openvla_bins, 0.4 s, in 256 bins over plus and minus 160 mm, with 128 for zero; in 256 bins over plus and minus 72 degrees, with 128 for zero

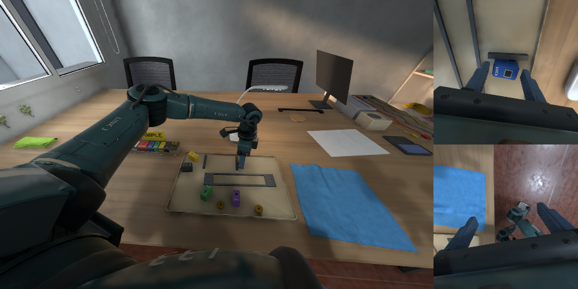R 494 170 190, 0 76 65, 21 63 -74, 110. L 107 61 607, -1 76 65, 24 -63 74, 58. Base. Head 24 40. Camera 1228, 0 -77 -64

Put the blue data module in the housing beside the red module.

128 128 128 128 128 128 255 128 130 130 128 128 128 79 128 128 128 128 128
